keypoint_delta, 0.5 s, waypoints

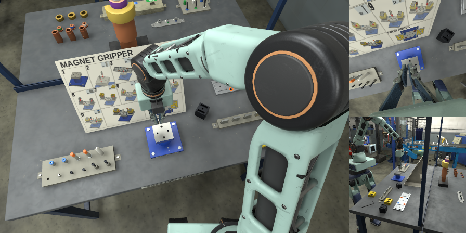R -59 671 336, 0 100 0, 97 0 23, 6. Base. Camera 824, 0 89 46, 100 0 0

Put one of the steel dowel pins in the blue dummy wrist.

R507516503508500502495500499 B500500500
